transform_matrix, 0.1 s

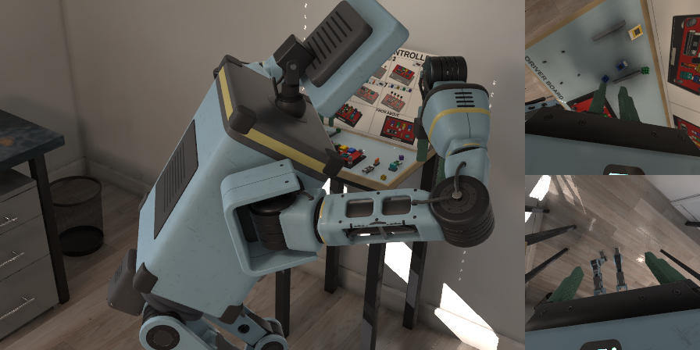R 411 -132 1102, 0 0 -100, 0 -100 0, 110. L 354 611 876, 0 -1 -100, 99 14 0, 23. Base. Camera -87 -1296 1757, 11 87 -48, 99 -12 0
right matrix: 1.000 0.000 0.000 0.411 0.000 -1.000 0.000 -0.132 0.000 0.000 -1.000 1.102; gripper: 0.110
left matrix: -0.142 0.990 0.001 0.354 0.990 0.142 -0.006 0.611 -0.006 0.000 -1.000 0.876; gripper: 0.023
base: 0.000 0.000 0.000

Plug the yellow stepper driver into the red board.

left matrix: 0.147 0.989 -0.005 0.357 0.989 -0.146 0.002 0.641 0.002 -0.005 -1.000 0.872; gripper: 0.021
